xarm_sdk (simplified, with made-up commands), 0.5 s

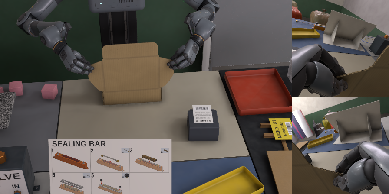R 604 -130 206, 3 81 -58, 100 -3 0, 0, tips 17 41 123, 24 55 124, 6 56 124, -13 41 58. L 604 213 202, 2 -82 -57, -100 -3 1, 0, tips 17 -39 123, 24 -54 124, 6 -54 124, -13 -41 58. Base. Camera 2174 4 1256, -79 5 -61, 8 100 -2
right.set_servo_cartesian([603.9, -129.5, 205.9, -180.0, -54.4, 88.0])
right.set_gripper_position(0)
right.move_thumb(16.8, 40.7, 123.3)
right.move_index(24.3, 55.4, 124.1)
right.move_middle(5.6, 56.0, 123.9)
right.move_ring(-13.4, 41.3, 58.1)
left.set_servo_cartesian([604.2, 212.8, 201.8, 178.9, -55.3, -87.1])
left.set_gripper_position(0)
left.move_thumb(17.0, -39.3, 123.1)
left.move_index(24.1, -54.1, 124.3)
left.move_middle(5.6, -54.5, 124.4)
left.move_ring(-13.4, -41.4, 57.9)
base.move(0.0, 0.0, 0.0)

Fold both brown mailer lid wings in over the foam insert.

right.set_servo_cartesian([581.7, -126.6, 204.5, -180.9, -55.1, 70.3])
right.set_gripper_position(2)
right.move_thumb(18.0, 52.1, 119.4)
right.move_index(24.2, 50.3, 122.2)
right.move_middle(5.6, 50.0, 121.9)
right.move_ring(-13.4, 42.3, 56.1)
left.set_servo_cartesian([581.3, 209.5, 200.4, 179.7, -55.5, -69.8])
left.move_thumb(18.8, -51.1, 118.7)
left.move_index(24.2, -48.6, 122.4)
left.move_middle(5.6, -47.9, 121.4)
left.move_ring(-13.4, -42.2, 56.2)
base.move(-0.1, 0.0, 0.0)
